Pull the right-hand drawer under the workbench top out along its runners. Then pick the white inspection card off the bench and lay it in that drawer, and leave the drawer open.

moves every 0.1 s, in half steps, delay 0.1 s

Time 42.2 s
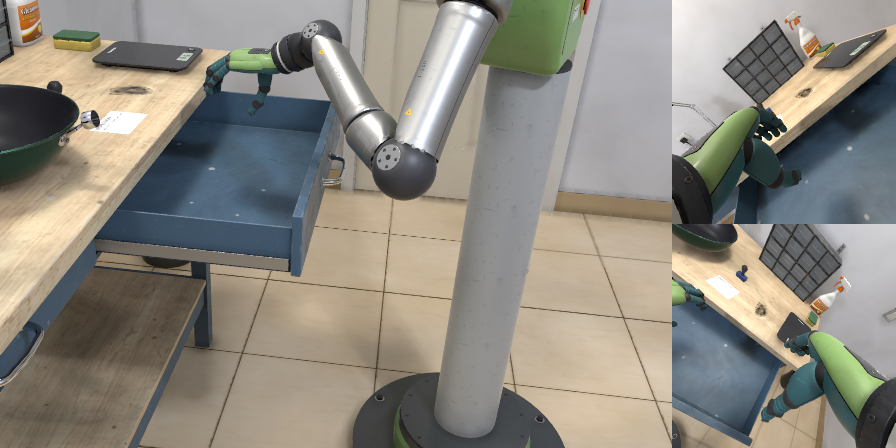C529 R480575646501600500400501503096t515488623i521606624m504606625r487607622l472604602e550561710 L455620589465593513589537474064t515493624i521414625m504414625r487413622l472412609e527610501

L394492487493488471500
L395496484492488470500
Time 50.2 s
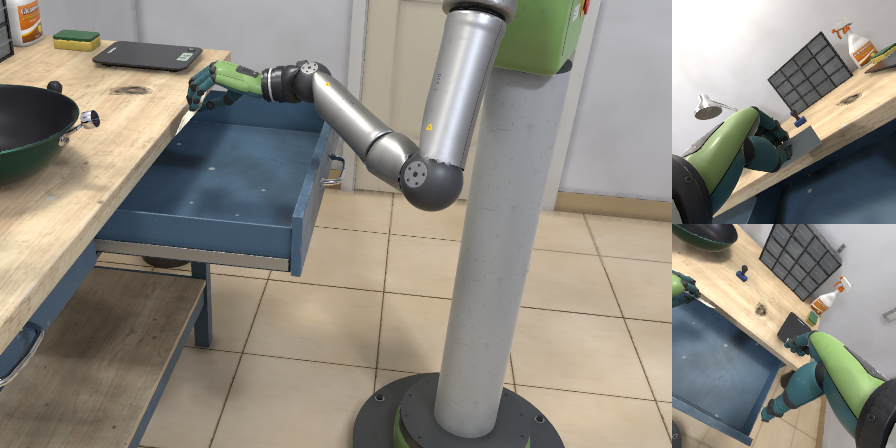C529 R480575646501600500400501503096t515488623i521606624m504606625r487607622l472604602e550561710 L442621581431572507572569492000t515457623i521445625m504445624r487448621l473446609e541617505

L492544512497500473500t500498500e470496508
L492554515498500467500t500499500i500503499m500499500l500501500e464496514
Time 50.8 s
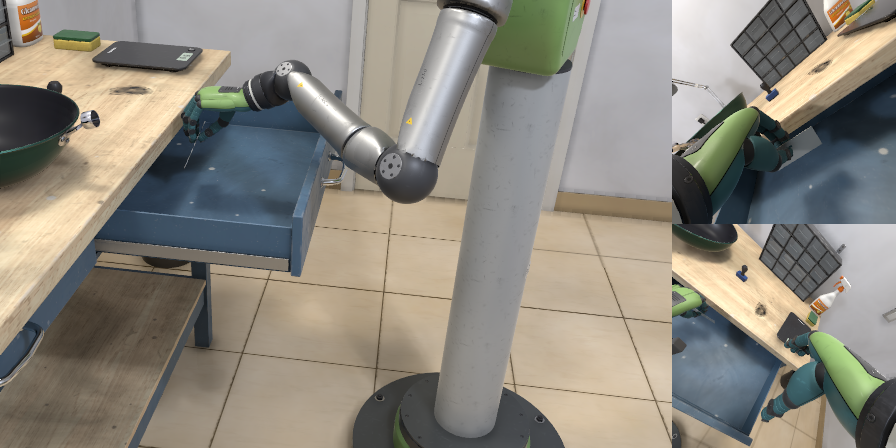C529 R480575646501600500400501503096t515488623i521606624m504606625r487607622l472604602e550561710 L441640586460591504591541490000t515459624i521446625m504444624r487448621l473447609e532617510

L498572515498500483500e493508522
L511558509499500490500
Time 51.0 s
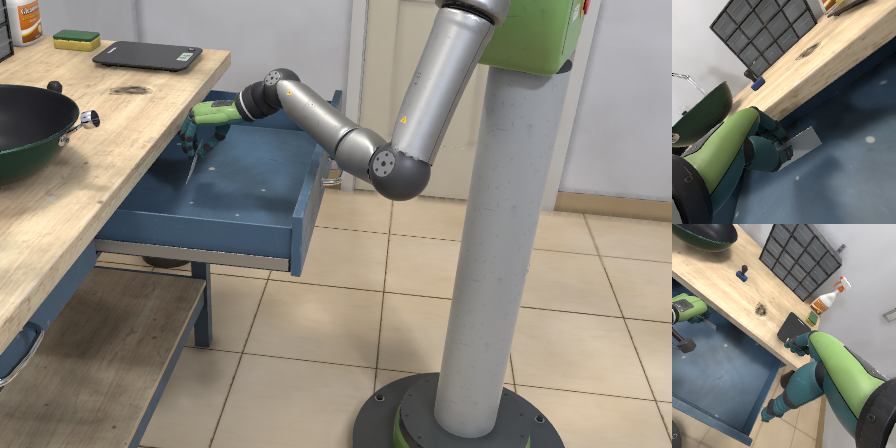C529 R480575646501600500400501503096t515488623i521606624m504606625r487607622l472604602e550561710 L440649588468595504594533490000t515459624i521446625m504444624r487448621l473447609e530618514

L525540501500500494500
L536526498
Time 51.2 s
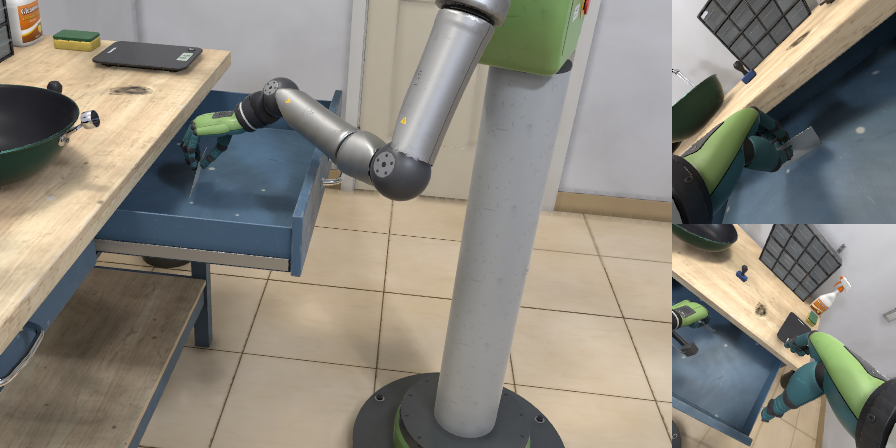C529 R480575646501600500400501503096t515488623i521606624m504606625r487607622l472604602e550561710 L442655588471596503595530490000t515459624i521446625m504444624r487448621l473447609e530619515

L536522498
L534528496r500499500
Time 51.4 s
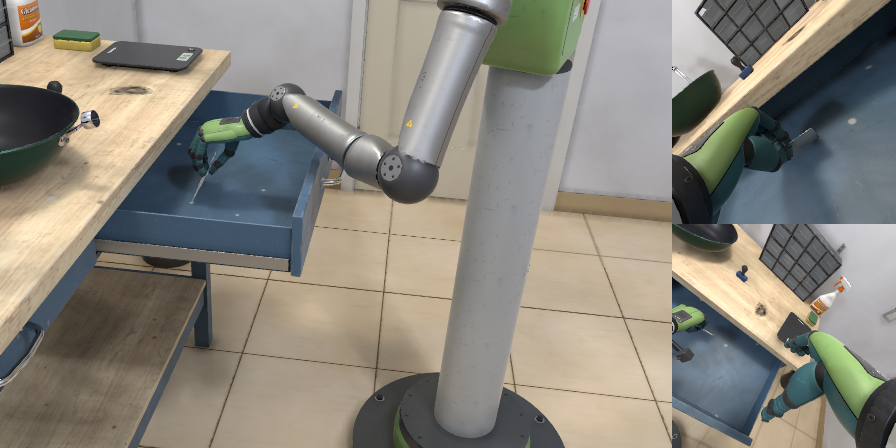C529 R480575646501600500400501503096t515488623i521606624m504606625r487607622l472604602e550561710 L446657588471596503595529490000t515459624i521446625m504444624r487448621l473447609e533620515

L529528496
L524526497
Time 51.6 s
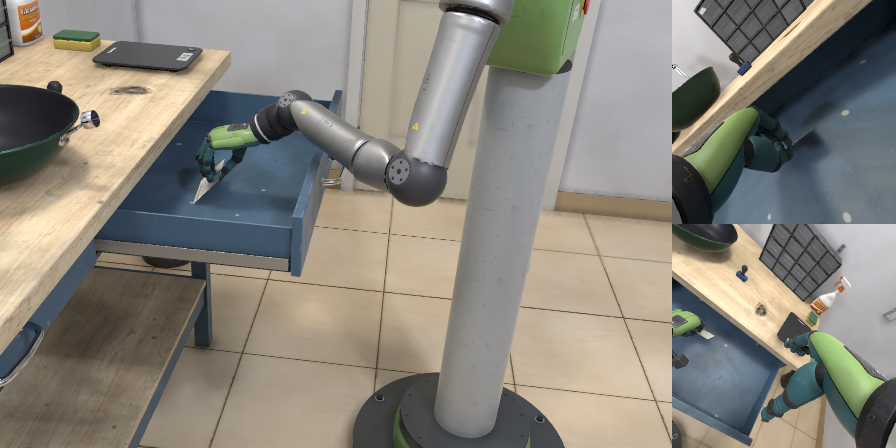C529 R480575646501600499400501503096t515488623i521606624m504606625r487607622l472604602e550561710 L449660588471596503595529490001t515460624i521445625m504444624r487448621l473447609e537620514

L514520498i499503499m500501500
L507510499
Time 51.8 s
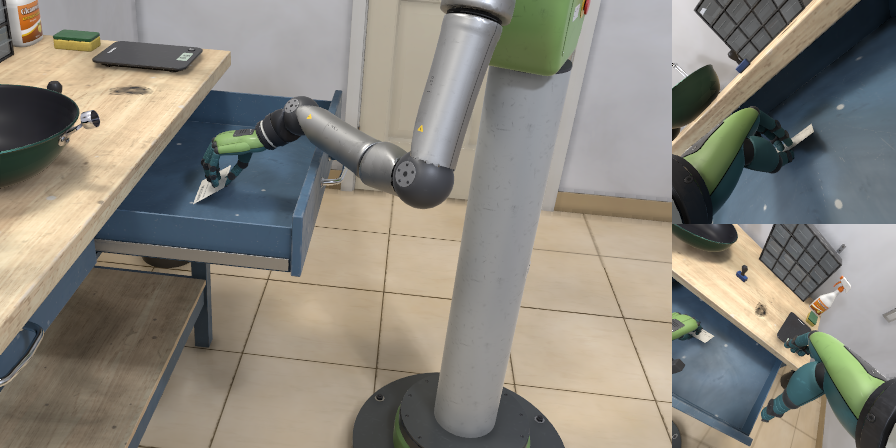C529 R480575646501600499400501503096t515488623i521606624m504606625r487607622l472604602e550561710 L451662587470595504595530490005t515464625i521444625m504443625r487447621l473447609e539621513

hold
hold
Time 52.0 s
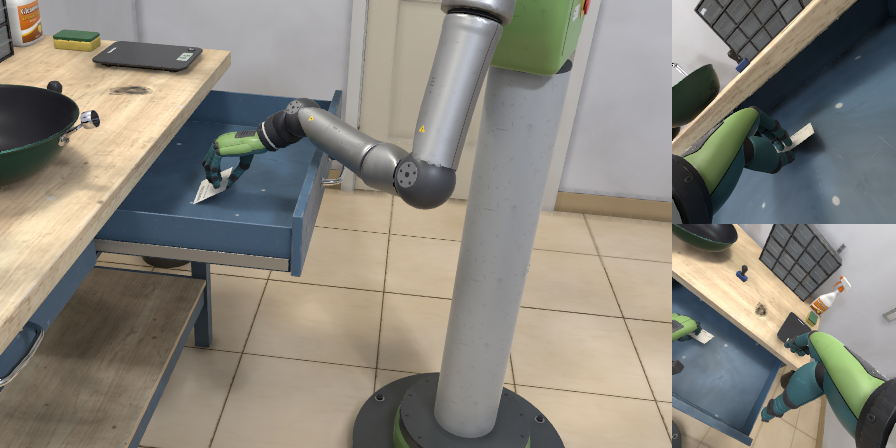C529 R480575646501600499400501503096t515488623i521606624m504606625r487607622l472604602e550561710 L452662587470595504595530490006t515464625i521444625m503442625r487447621l473447609e540621513

L501510499t500494499i500503500m500502500
L504514499t500498500i500501500m500501500
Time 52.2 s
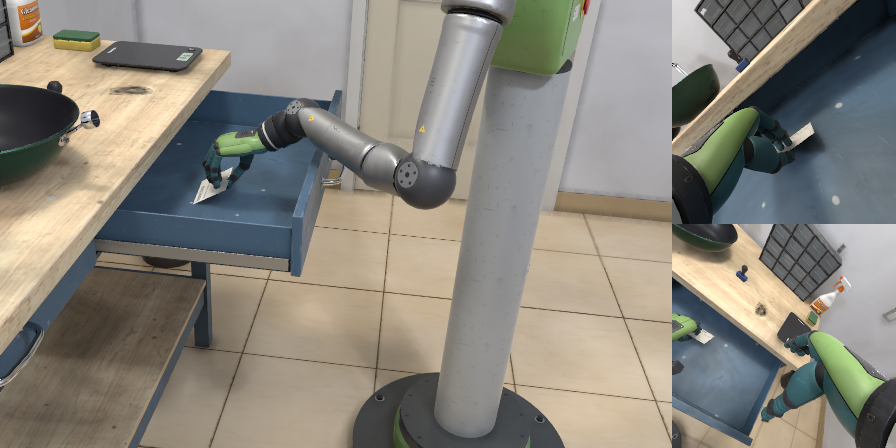C529 R480575646501600500400501503096t515488623i521606624m504606625r487607622l472604602e550561710 L452662587470595504595530490006t515465625i521444625m503442625r487447621l473447609e540621513

L507516499499500496500t500499500i500499500m500499500l500499500
L506516497499500493500t500499499i500498499m500499500r500498500l500498500
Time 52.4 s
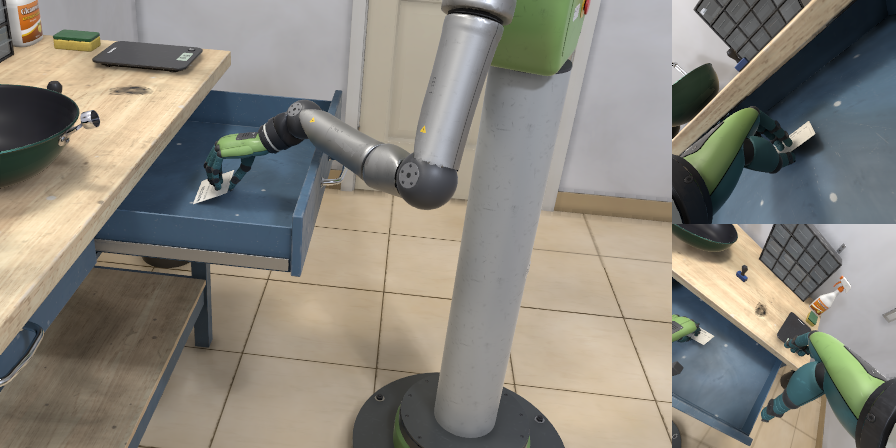C529 R480575646501600500400501503096t515488623i521606624m504606625r487607622l472604602e550561710 L452664587470595504595530490010t515468626i521443626m503442625r487447621l473447609e541621513

L506510497498500491500t500499499i500498500m500498500r500497500l500497500
L506504497498500491500t500499499i500498500m500498500r500497500l500497500
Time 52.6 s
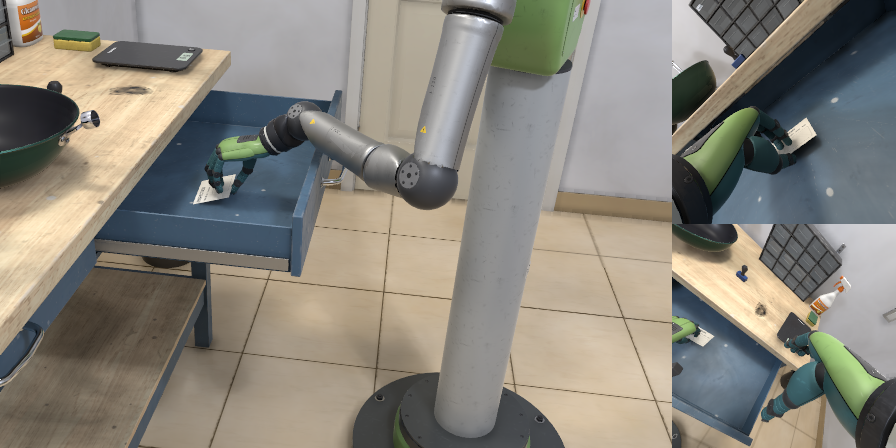C529 R480575646501600500400501503096t515488623i521606624m504606625r487607622l472604602e550561710 L453665587473596503596528490014t515470626i521441625m503440625r487446621l473446609e541621514

L510498499499500490500t500503499i500495500m500495500r500493500l500494500
L514490498500500492500t500509498i500489499m501491499r500488500l500486500
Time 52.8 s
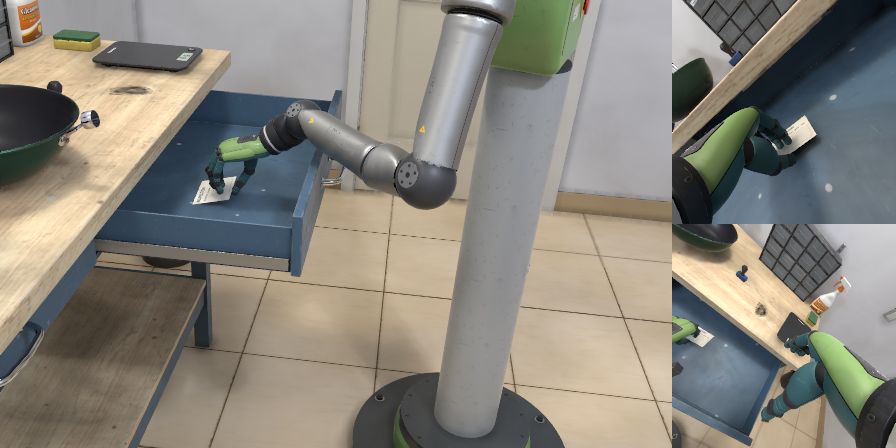C529 R480575646501600500400501503096t515488623i521606624m504606625r487607622l472604602e550561710 L454665587476597502596525489015t515469626i521439626m503439625r487444621l473443609e540621513

L517472495499500493500t500513499i500484500m501486500r500484501l498482500e492492485
L516454491499500493500t500515499i500483500m500486500r500483501l499485501e487488479
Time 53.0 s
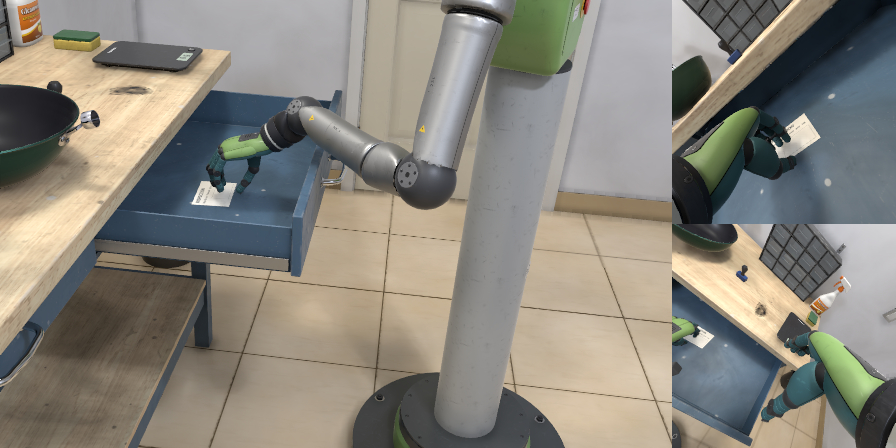C529 R480575646501600500400501503096t515488623i521606624m504606625r487607622l472604602e550561710 L456664587478598503597522490027t515475625i521433625m504433625r487436621l473435610e540621513

L508430488499500493500t500514500i500486500m500484500r500482500l500482500e481486479
L502412485m500491500r500488500l501487499e477484480
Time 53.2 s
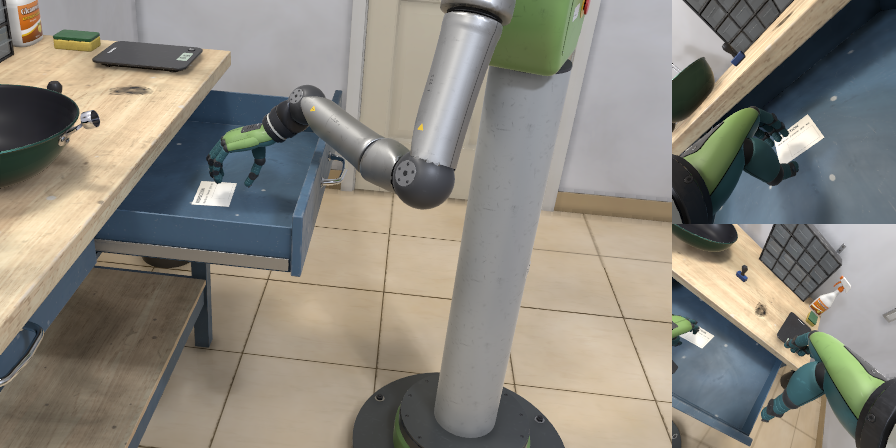C529 R480575646501600499400501503096t515488623i521606624m504606625r487607622l472604602e550561710 L458658585481598502598519489047t515484624i521421625m504423625r487425622l472424610e539619510

L500402482500500497500e471482480
L500402482500500497500r500498500e467482484
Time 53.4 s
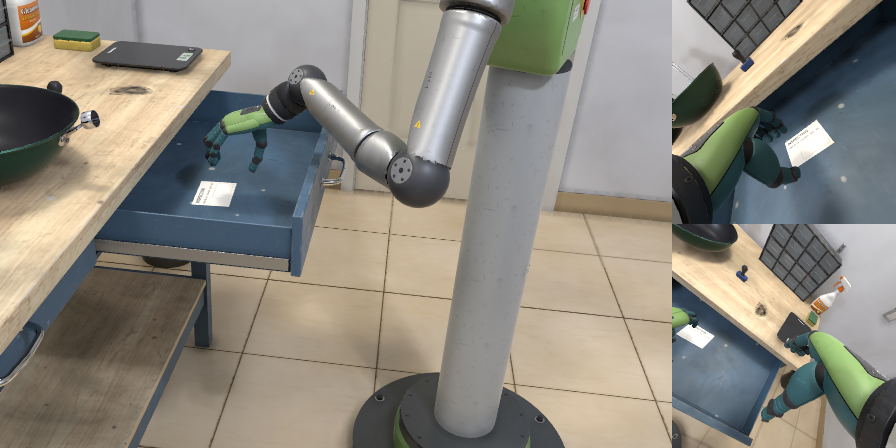C529 R480575646501600499400501503096t515488623i521606624m504606625r487607622l472604602e550561710 L458648584482598502598518489059t515490624i521416625m504416625r487416622l473414610e537618508

L500402482499500496500
L500404482499500496500
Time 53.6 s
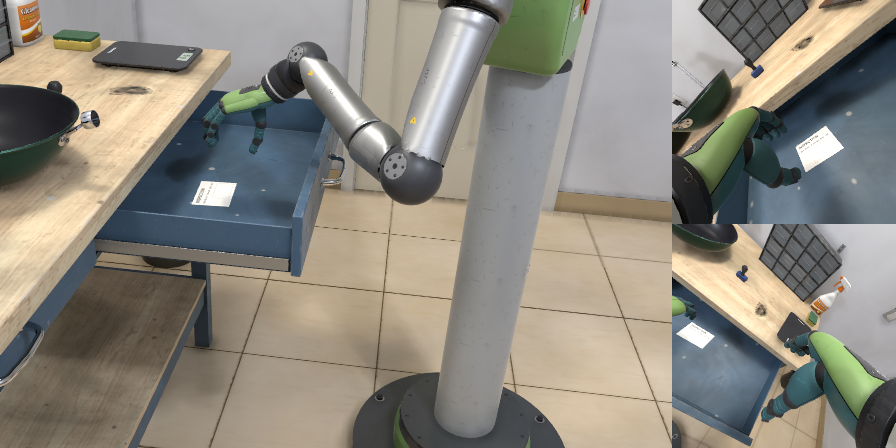C529 R480575646501600499400501503096t515488623i521606624m504606625r487607622l472604602e550561710 L458637582483599502598517489060t515491624i521416625m504416625r487415622l473413609e533616506

L497402481
L498408483500500497500
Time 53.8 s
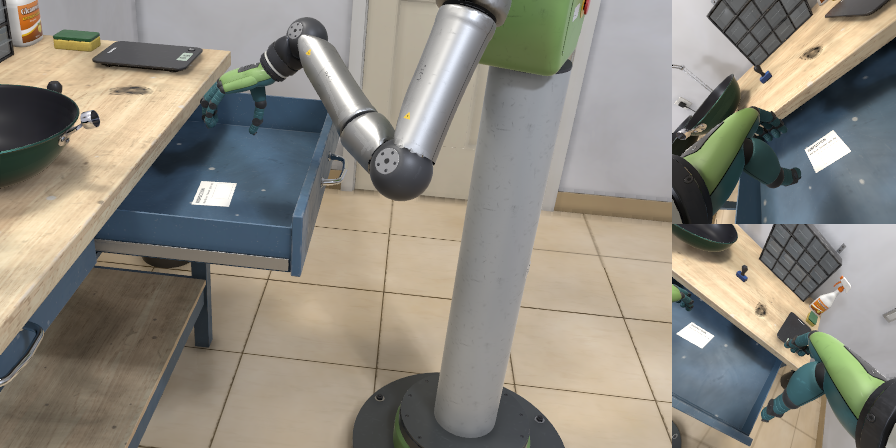C529 R480575646501600499400501503096t515488623i521606624m504606625r487607622l472604602e550561710 L458626580484599502598516489060t515491624i521416625m504416625r487415622l473413609e529614506

L499424484
L499446490500500497500
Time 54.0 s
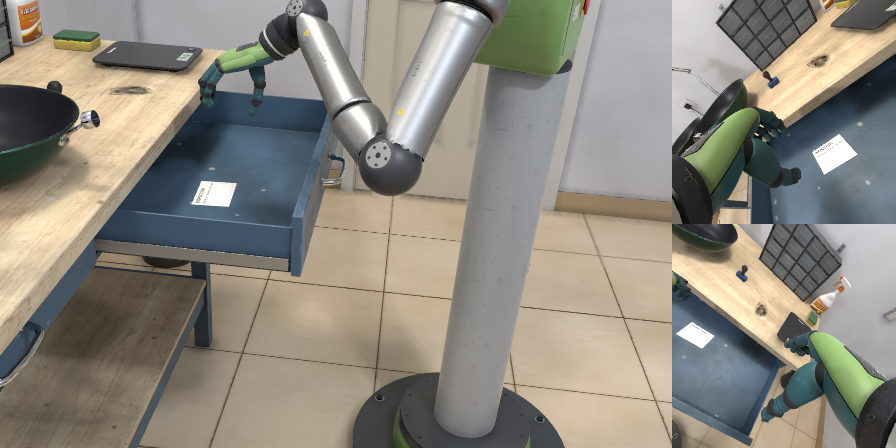C529 R480575646501600500400501503096t515488623i521606624m504606625r487607622l472604602e550561710 L458616578485599502598515489060t515491624i521416625m504416625r487415622l473413609e525612506

L500472494
L499490499499500499500
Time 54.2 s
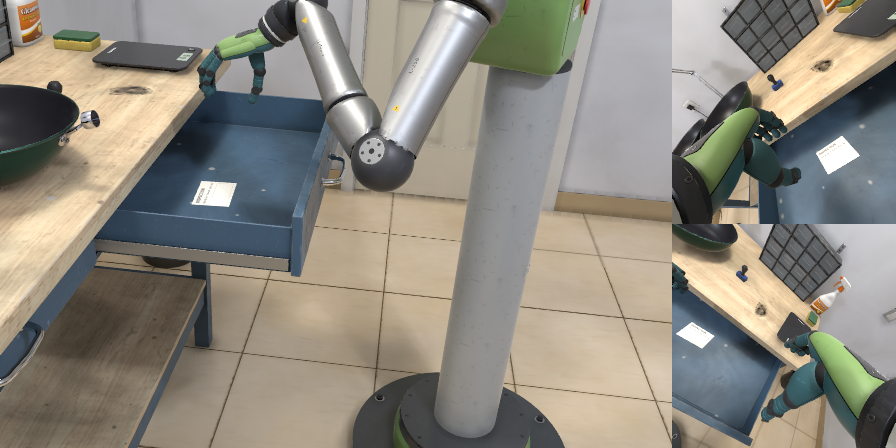C529 R480575646501600500400501503096t515488623i521606624m504606625r487607622l472604602e550561710 L458612577486599502598514489060t515491624i521416625m504416625r487415622l473413609e522611506

L500500500
hold
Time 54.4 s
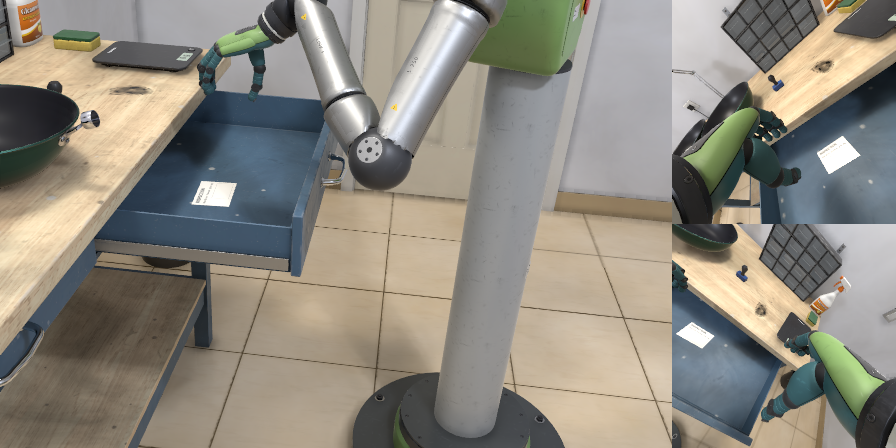C529 R480575646501600500400501503096t515488623i521606624m504606625r487607622l472604602e550561710 L458611577486599502598514489060t515491624i521416625m504416625r487415622l473413609e521610507

hold
hold
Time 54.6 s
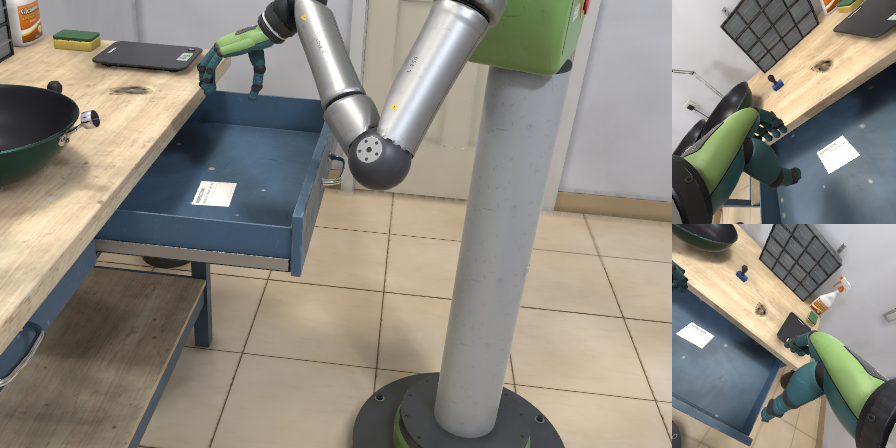C529 R480575646501600500400501503096t515488623i521606624m504606625r487607622l472604602e550561710 L458611577486599502598514489060t515491624i521416625m504416625r487415622l473413609e521610507

hold
hold
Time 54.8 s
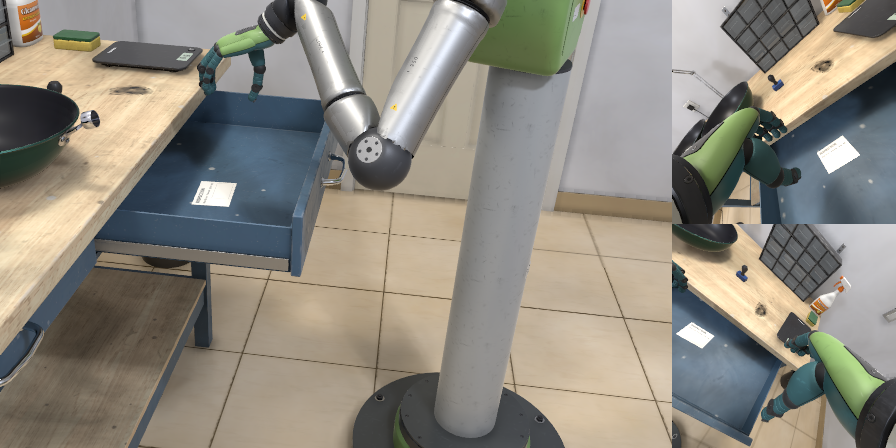C529 R480575646501600500400501503096t515488623i521606624m504606625r487607622l472604602e550561710 L458611577486599502598514489060t515491624i521416625m504416625r487415622l473413609e521610507

hold
hold
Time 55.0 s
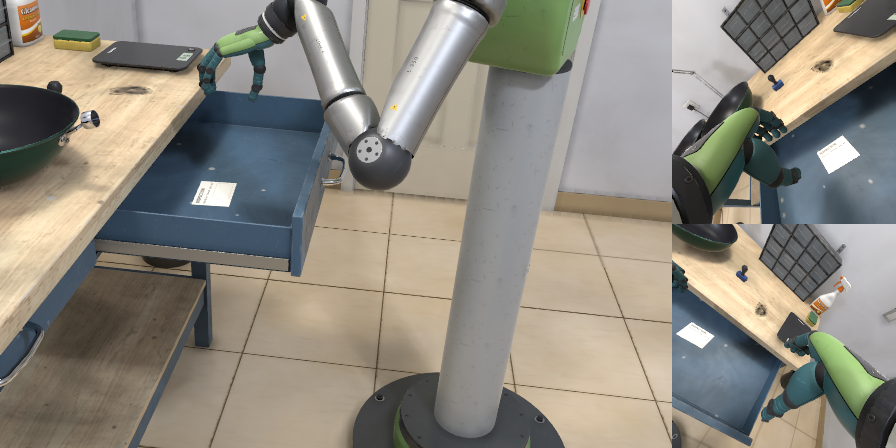C529 R480575646501600500400501503096t515488623i521606624m504606625r487607622l472604602e550561710 L458611577486599502598514489060t515491624i521416625m504416625r487415622l473413609e521610507

hold
hold
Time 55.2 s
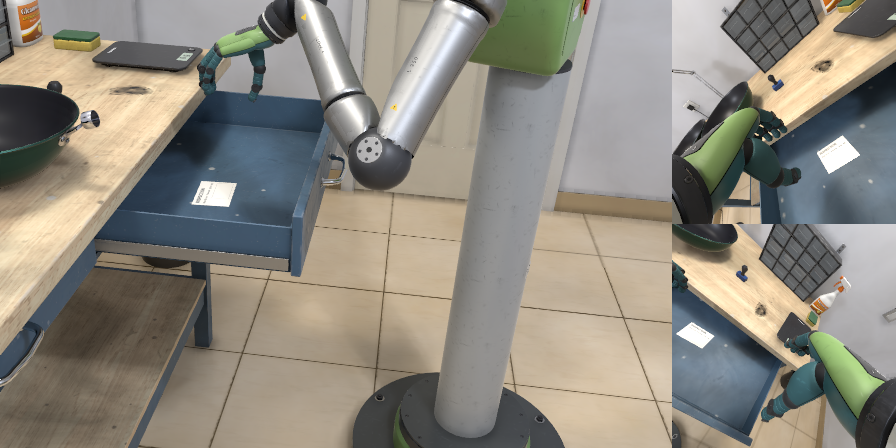C529 R480575646501600500400501503096t515488623i521606624m504606625r487607622l472604602e550561710 L458611577486599502598514489060t515491624i521416625m504416625r487415622l473413609e521610507

done
